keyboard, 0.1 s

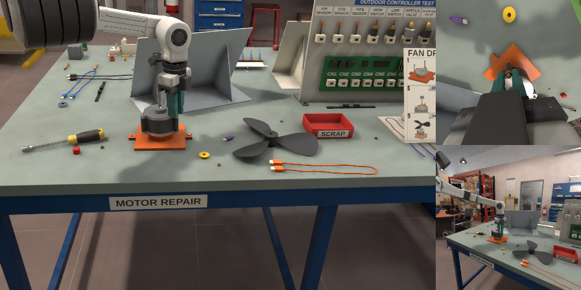R -104 492 1023, 1 100 0, -50 0 -87, 19. Base. Camera 1479, 2 51 86, 100 -4 0

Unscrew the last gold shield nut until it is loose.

> d1 e12
